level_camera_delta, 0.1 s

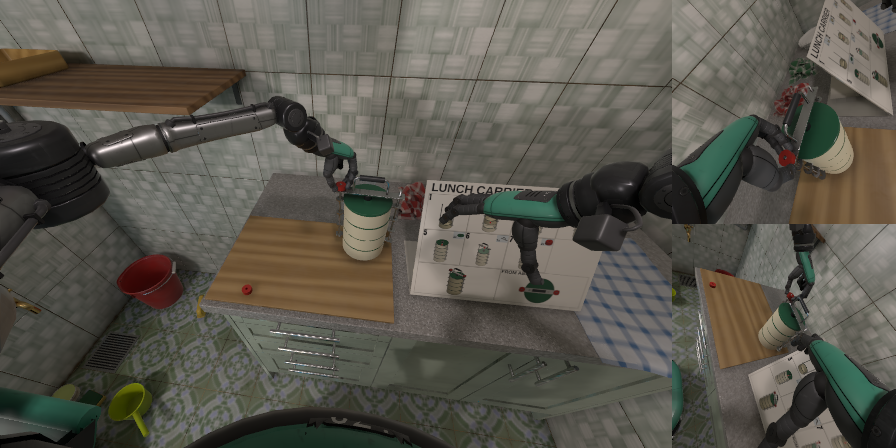R 249 323 262, 0 100 0, -57 0 82, 96, tips 15 -33 109, 21 126 110, 3 127 111, -13 127 108, -30 122 87. L 12 363 501, 4 100 0, -83 3 -56, 18, tips 15 -30 124, 24 -62 125, 6 -64 125, -10 -42 56, -22 -42 51. Base. Head 8 45. Camera 1505, 0 71 71, 100 0 0

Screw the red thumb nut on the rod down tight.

R500500500t500501501i500501499m500500500l500500500 L501500500500500500502t500500500i500498500m500499500r500500500l501500501 B500500500
